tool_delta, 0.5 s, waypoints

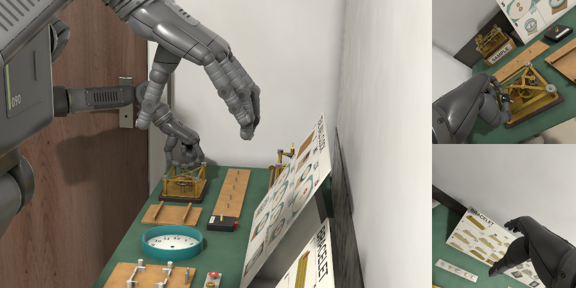R -19 186 715, 0 100 0, 99 0 -13, 96, tips 15 -12 123, 21 106 124, 4 106 125, -13 107 122, -28 104 102. L -72 567 1682, 3 100 -2, -99 3 13, 10, tips 18 -29 107, 18 -63 108, 7 -45 63, -10 -42 56, -22 -42 51. Base. Camera 621, 1 28 96, 100 -2 0

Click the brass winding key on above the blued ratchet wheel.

R500501500500500500500t500500500 L501499475500499500511t499507500i499492500m500501506r500501503l500501504 B500500500
